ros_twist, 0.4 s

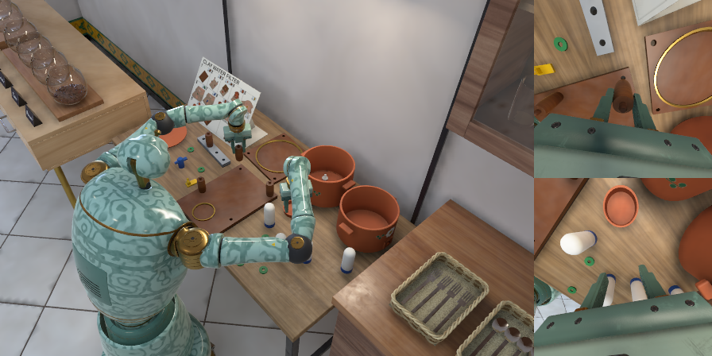R 567 -320 156, 0 0 -100, 75 -66 0, 54. L 692 72 134, 0 0 -100, 76 -65 0, 32. Base. Camera -324 -934 1429, 53 45 -72, 63 -77 -1

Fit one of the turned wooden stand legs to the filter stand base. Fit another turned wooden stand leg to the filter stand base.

right_twist: {linear: {x: 0.000, y: 0.000, z: 0.000}, angular: {x: 0.00, y: 0.00, z: 0.00}}
right_gripper: {position: 0.054}
left_twist: {linear: {x: 0.000, y: -0.002, z: -0.050}, angular: {x: 0.00, y: 0.00, z: 0.00}}
left_gripper: {position: 0.021}
cmd_vel: {linear: {x: 0.000, y: 0.000}, angular: {z: 0.000}}
